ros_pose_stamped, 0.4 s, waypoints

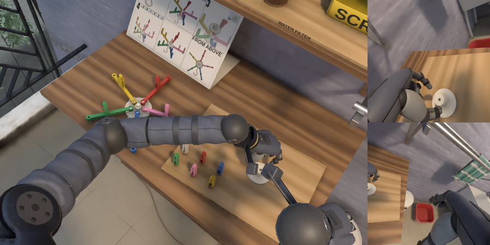R 561 29 282, 0 0 -100, 100 0 0, 96, tips 15 -12 123, 21 106 124, 4 106 125, -13 107 122, -28 104 102. L 656 272 68, 5 -1 -100, -98 21 -5, 23, tips 21 -19 125, 21 -75 125, 6 -38 69, -10 -40 66, -21 -39 60. Camera 226 -43 957, 26 49 -83, 91 -40 4
right_pose: {position: {x: 0.5610, y: 0.0289, z: 0.2823}, orientation: {x: 0.707, y: 0.707, z: 0.000, w: 0.000}}
right_gripper: {position: 0.0960}
right_thumb: {thumb_x: 0.0150, thumb_y: -0.0120, thumb_z: 0.1231}
right_index: {index_x: 0.0211, index_y: 0.1056, index_z: 0.1242}
right_middle: {middle_x: 0.0040, middle_y: 0.1063, middle_z: 0.1253}
right_ring: {ring_x: -0.0125, ring_y: 0.1067, ring_z: 0.1216}
right_little: {little_x: -0.0281, little_y: 0.1043, little_z: 0.1022}
left_pose: {position: {x: 0.6561, y: 0.2716, z: 0.0682}, orientation: {x: -0.628, y: 0.778, z: -0.021, w: 0.017}}
left_gripper: {position: 0.0227}
left_thumb: {thumb_x: 0.0212, thumb_y: -0.0188, thumb_z: 0.1247}
left_index: {index_x: 0.0208, index_y: -0.0752, index_z: 0.1253}
left_middle: {middle_x: 0.0060, middle_y: -0.0377, middle_z: 0.0692}
left_ring: {ring_x: -0.0100, ring_y: -0.0402, ring_z: 0.0659}
left_little: {little_x: -0.0210, little_y: -0.0392, little_z: 0.0596}

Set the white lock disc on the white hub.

right_pose: {position: {x: 0.5612, y: 0.0287, z: 0.2821}, orientation: {x: 0.708, y: 0.707, z: 0.000, w: 0.000}}
left_pose: {position: {x: 0.6570, y: 0.2722, z: 0.0358}, orientation: {x: -0.628, y: 0.778, z: -0.021, w: 0.017}}
left_gripper: {position: 0.0223}
left_thumb: {thumb_x: 0.0211, thumb_y: -0.0185, thumb_z: 0.1248}
left_index: {index_x: 0.0208, index_y: -0.0755, index_z: 0.1253}
left_middle: {middle_x: 0.0059, middle_y: -0.0375, middle_z: 0.0698}
left_ring: {ring_x: -0.0101, ring_y: -0.0394, ring_z: 0.0665}
left_little: {little_x: -0.0207, little_y: -0.0392, little_z: 0.0596}
